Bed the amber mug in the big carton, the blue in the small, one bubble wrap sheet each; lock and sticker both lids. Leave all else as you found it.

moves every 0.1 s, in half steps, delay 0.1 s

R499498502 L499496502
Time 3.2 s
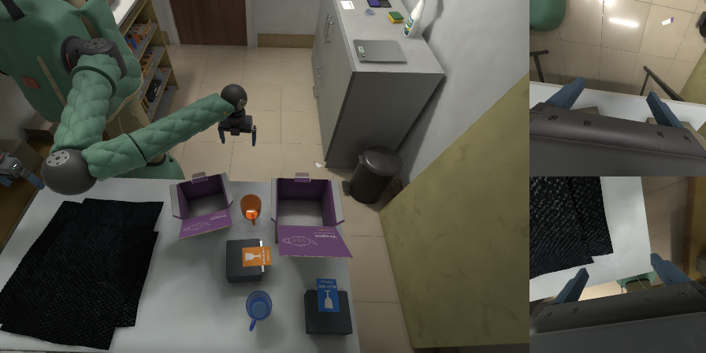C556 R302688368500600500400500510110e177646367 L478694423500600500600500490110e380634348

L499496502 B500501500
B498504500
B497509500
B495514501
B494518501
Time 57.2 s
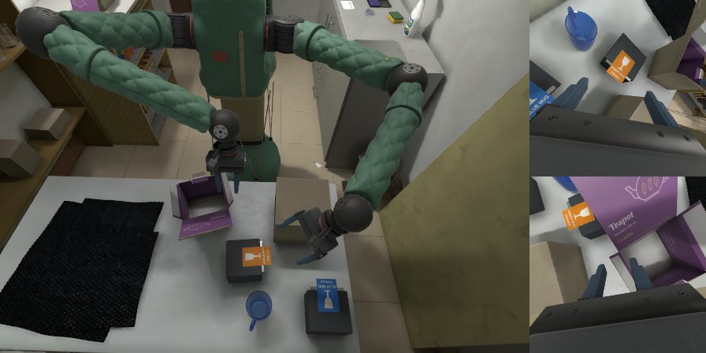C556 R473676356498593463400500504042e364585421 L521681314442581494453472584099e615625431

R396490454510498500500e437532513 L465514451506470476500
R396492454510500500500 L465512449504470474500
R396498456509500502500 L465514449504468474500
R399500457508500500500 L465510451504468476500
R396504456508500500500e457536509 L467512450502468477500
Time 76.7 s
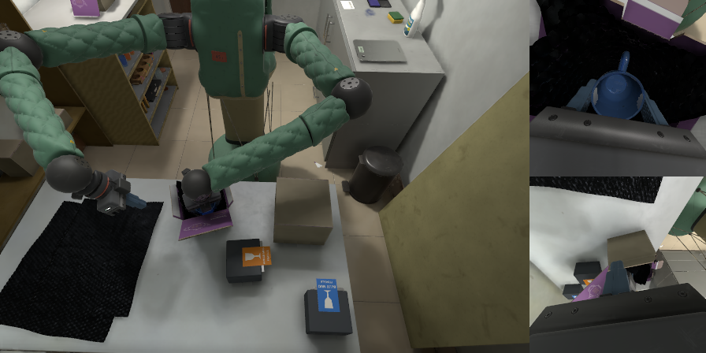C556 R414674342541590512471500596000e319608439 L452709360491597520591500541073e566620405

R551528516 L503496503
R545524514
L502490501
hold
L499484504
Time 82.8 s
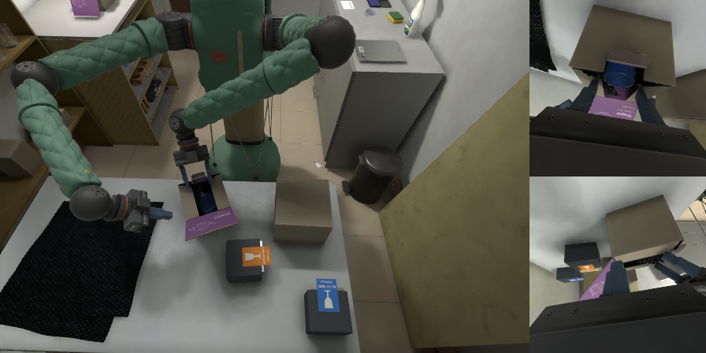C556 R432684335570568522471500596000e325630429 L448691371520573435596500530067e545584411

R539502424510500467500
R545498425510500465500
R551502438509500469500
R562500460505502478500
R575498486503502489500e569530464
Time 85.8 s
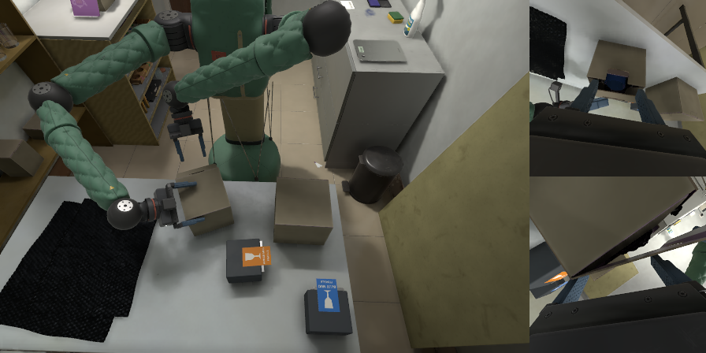C556 R451689355582539541473464589110e326643428 L441682394518579441596500529067e541577414

hold
hold
R507498504500492500500 L510508473500492500500
R513498509500486500500 L516520447500486500500
R512498507500488502500 L517524451
L510522475e499524488
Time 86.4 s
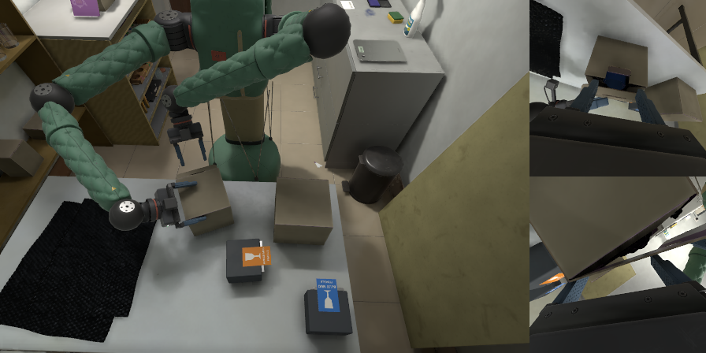C556 R453689356580539546467464587110e329644426 L443685387522579442594500535067e542580412

R501496504500500500500 L506514492e496516493
L503508497
L503504495
L504506493
R502498501498500500500 L506510490
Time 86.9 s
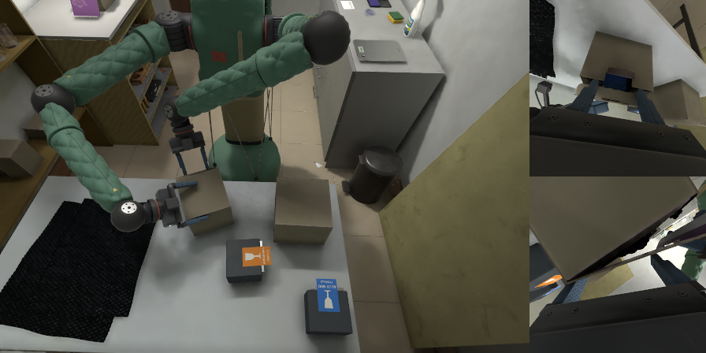C556 R452689356579539547467464587110e328644426 L444688384522579442594500535067e541581412

R502498501496500499500e512504491 L506510490
R501498504493500498500 L505510495
R501500504493500498500 L503510497
R501502504491500498500 L502510501
R501502504491500496500 L502508501
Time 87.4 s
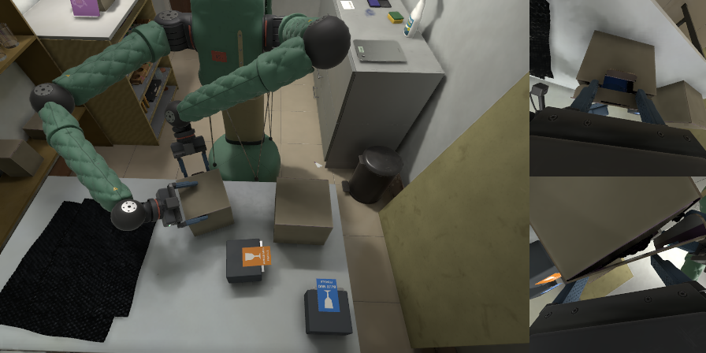C556 R452689356580540545466468589110e327644427 L445692381522579442594500535067e541584411

R501502506491500496500 L503504503
R501502504491500496500 L501500504
R501500504491500498500 L500498506
R501500504491500498500 L499496511
R501500504489500497500 L494492524
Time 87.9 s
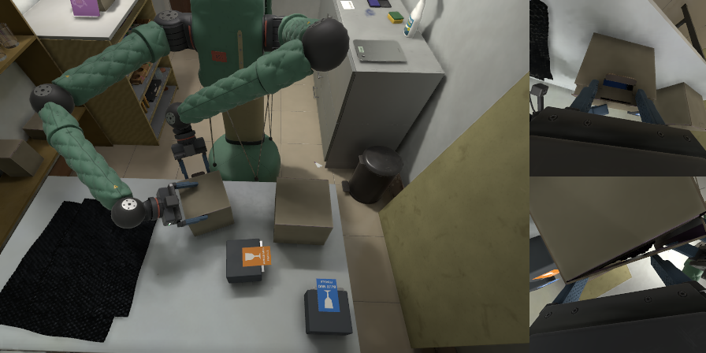C556 R452690357581541542465477591110e325645428 L445693382522579442594500535067e541584410

R501502504489500497500 L490488535500500502460
R501502504489500497500 L490488533507500502460
R503502503491500496500 L492492527512500505460
R503502503491500496500 L495496522514500507500
R503500503493500498500 L495498520516500506500
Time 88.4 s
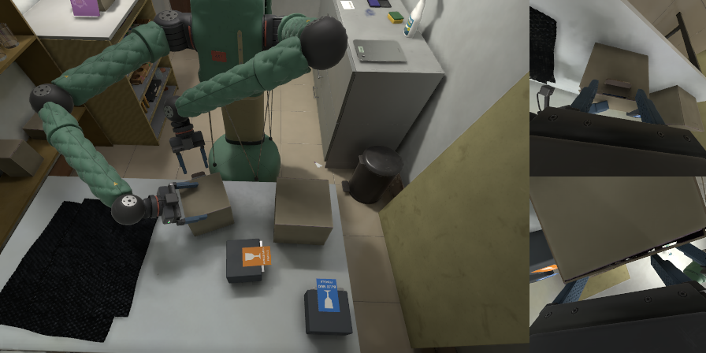C556 R452692357583542538465486593110e323647430 L442692389520582447594500535067e542585410

R500498502496500499500 L493498520516500506460
R500500502496500499500 L495498520514500505460
L499498515509500502500
hold
hold
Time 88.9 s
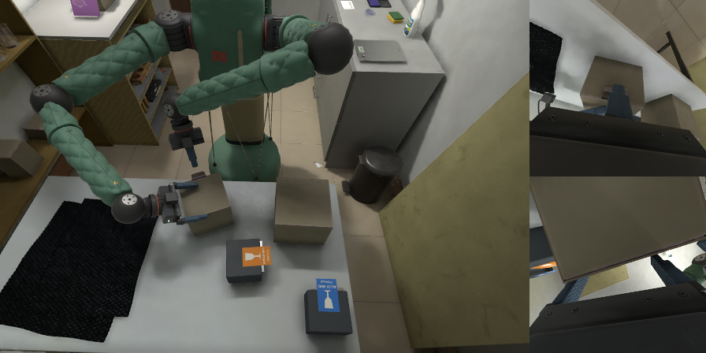C556 R452692357583542537464490593110e323648430 L441692393517588456594500535000e544587410

hold
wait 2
R503502503 L503526497502500501500
R503504503 L504550493e496540483
R502506501 L509540485502500501500e503532487
L509508479502500501500
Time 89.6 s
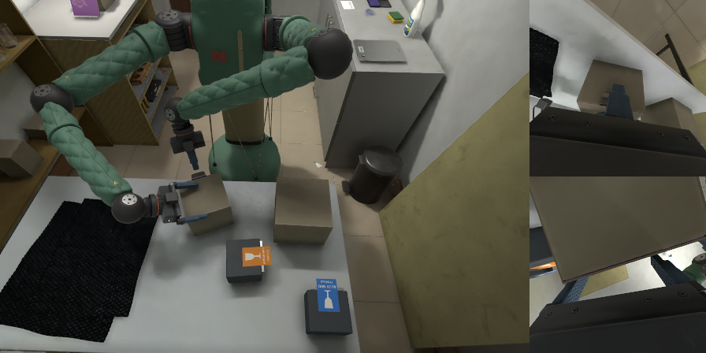C556 R452692357583542537464489593110e323648430 L441699392516589457594500535000e544591408

L510482481509500504500
L507470486518500508500
L509468485528500512500
L510472481532500513500
L511478477534500512500
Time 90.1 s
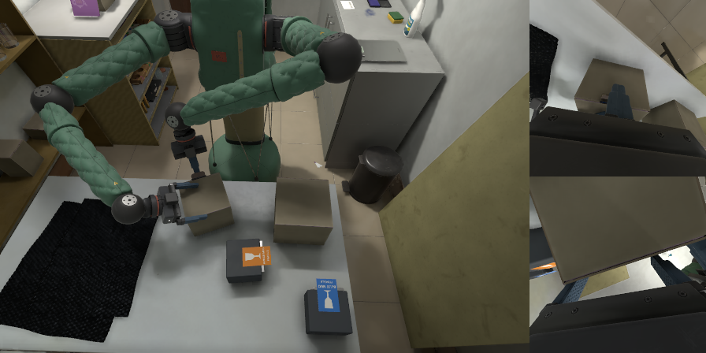C556 R452692357583541537465489593110e323648430 L443694387511595472594500535000e556595409

L509480477532500513500
L509482479523500511500
L510484481516500506500
L506480490
L503480495502500501500e498500499
